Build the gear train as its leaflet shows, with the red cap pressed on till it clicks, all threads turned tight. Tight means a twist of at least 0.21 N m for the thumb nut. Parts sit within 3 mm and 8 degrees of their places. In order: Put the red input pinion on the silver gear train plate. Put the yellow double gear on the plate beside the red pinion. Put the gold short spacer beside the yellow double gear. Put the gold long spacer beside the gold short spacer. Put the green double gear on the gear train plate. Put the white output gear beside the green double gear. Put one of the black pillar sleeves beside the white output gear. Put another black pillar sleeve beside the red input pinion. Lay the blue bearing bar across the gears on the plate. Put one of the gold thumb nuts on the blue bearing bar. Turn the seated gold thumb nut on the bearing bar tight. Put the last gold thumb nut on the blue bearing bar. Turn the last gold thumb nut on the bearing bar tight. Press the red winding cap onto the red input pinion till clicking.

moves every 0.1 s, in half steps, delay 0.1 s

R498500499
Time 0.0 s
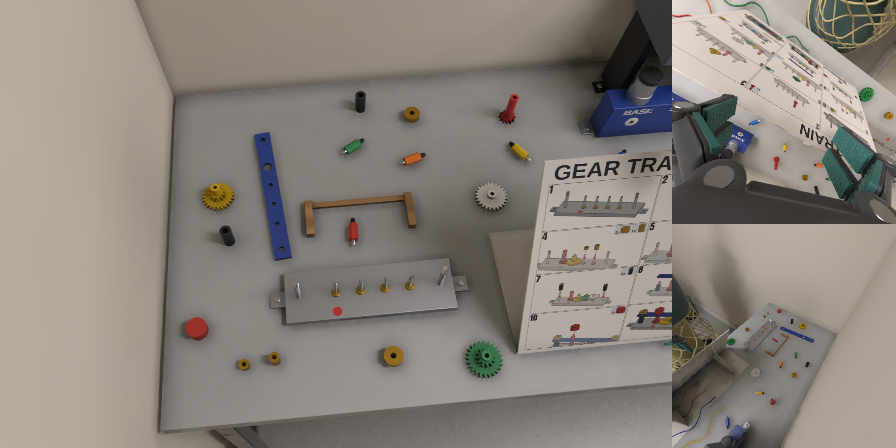C562 R608633346499600501406500465112e712546292

R493500512
R479500532
R465500557
R453500575e438492545
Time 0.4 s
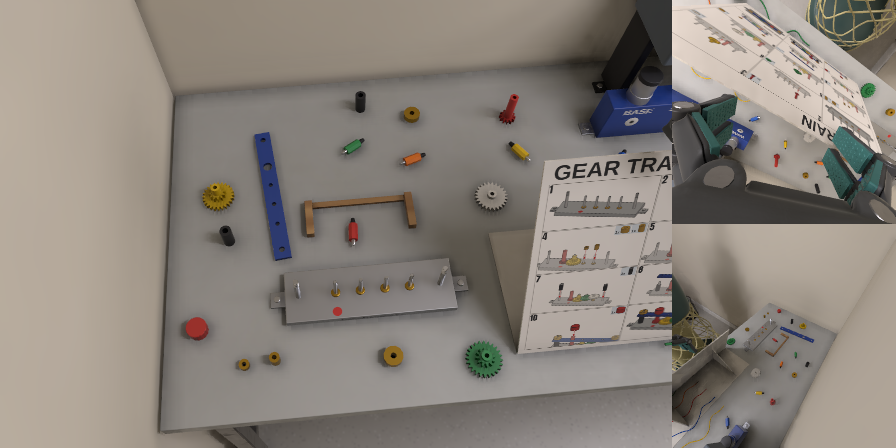C562 R605634351499600501406500465112e709545294

R447500586e428498552
R445500592500498500500e422500553
R441498593502496501500e420504552
R441498593e420510552
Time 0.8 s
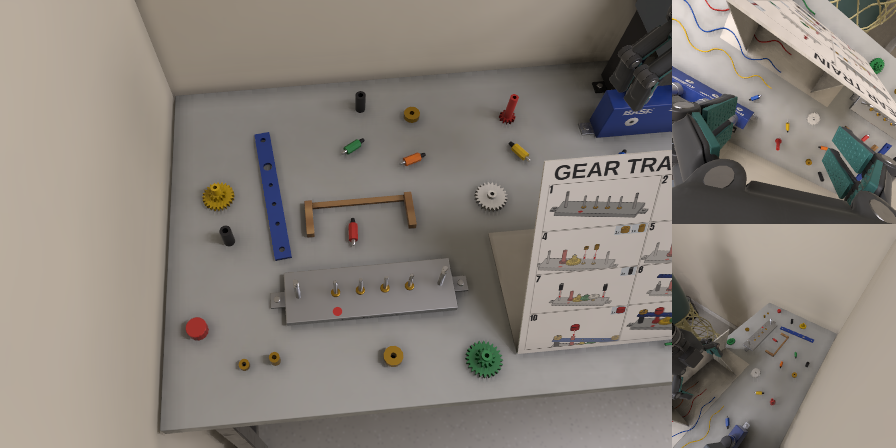C562 R595634368500600500407500464112e693544305

R442500595503496500500e419514550
R444500593503496500460e416518548
R444504593502496501460e417524546
R444510593502496501460e414530547
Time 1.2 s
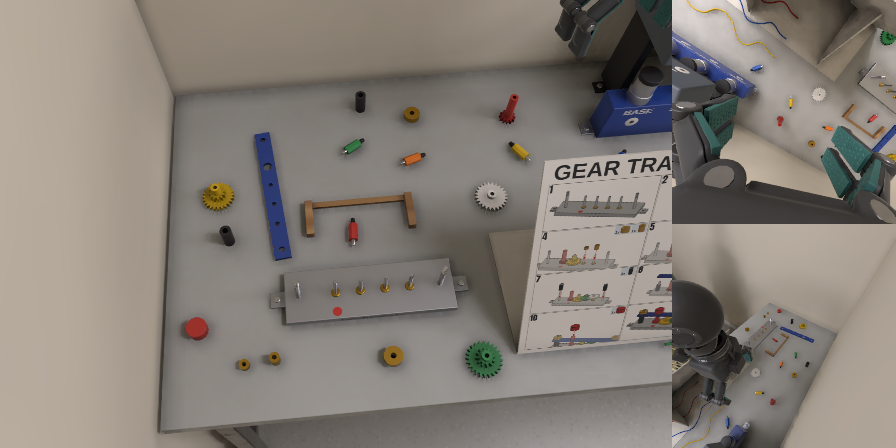C562 R581634391500600500408500461104e675547316

R448530584503496500460e421538544
R457558570503496500460e432548543
R471582549502498501473e453550537
R486600524502498501500e475548528
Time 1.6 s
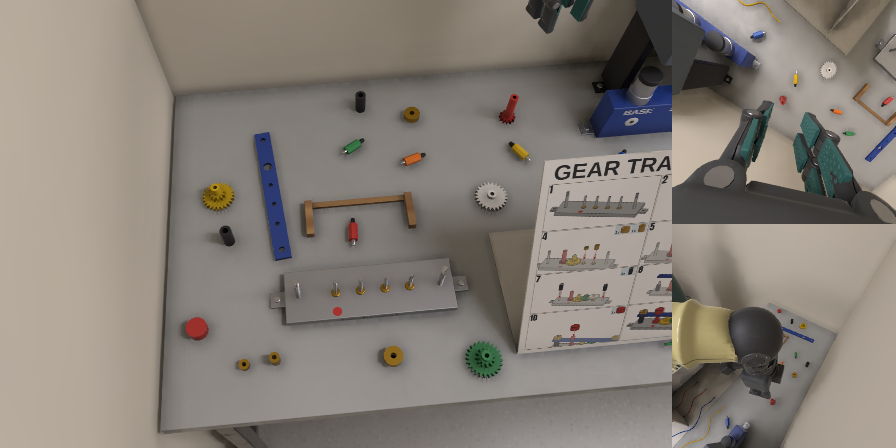C562 R571643408500600499409500459031e657556327

R494608508503496500500e490546522
R499610502e495546522
R501604498e497544520
R501596498e495542516
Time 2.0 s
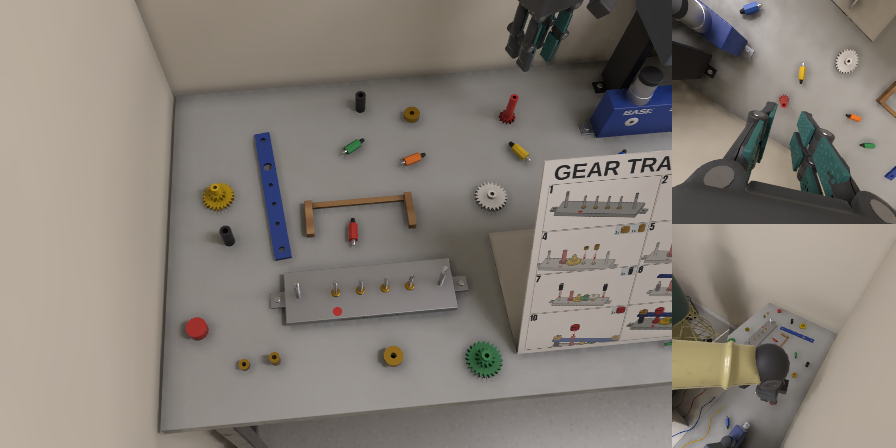C562 R569666410501600499410500457030e652567333

R501578498
R500556497
R498530499
R501512498
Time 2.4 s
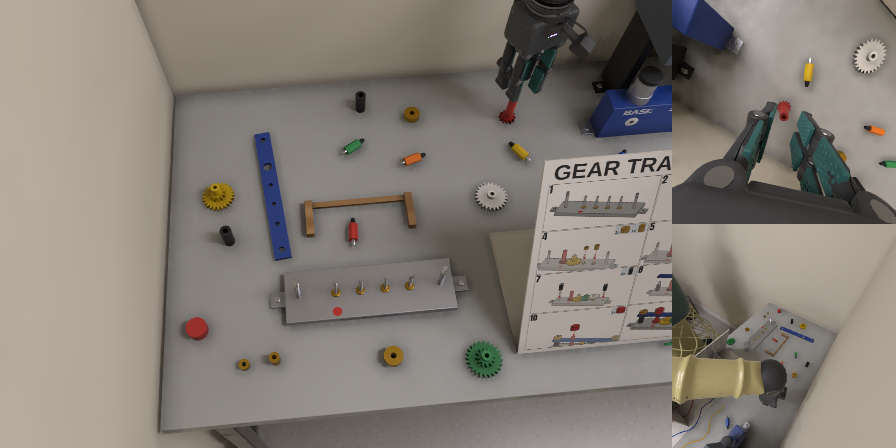C562 R569682410500600500410500457030e650574336

hold
hold
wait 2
R498502499
R498514499
